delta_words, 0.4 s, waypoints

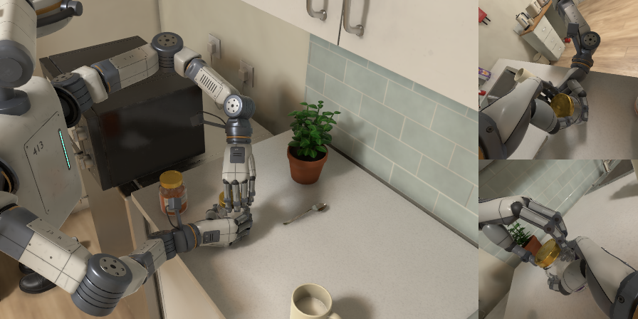R -14 804 871, 31 20 93, 95 1 -31, 47, tips 15 16 123, 21 78 124, 4 78 125, -12 82 122, -29 89 109. L -16 752 852, 0 100 0, 3 0 100, 51, tips 25 -14 124, 20 -82 126, 2 -78 126, -13 -69 121, -27 -75 109. Camera 857, 0 60 80, 100 0 0

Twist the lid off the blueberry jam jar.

R down 1 tipaway 0 close 15t503541488i499479496m500484496r500493499l501499500 L left 1 up 2 near 1 ccw 30 close 14t494457486i499530493m504515496r500498501l500500500
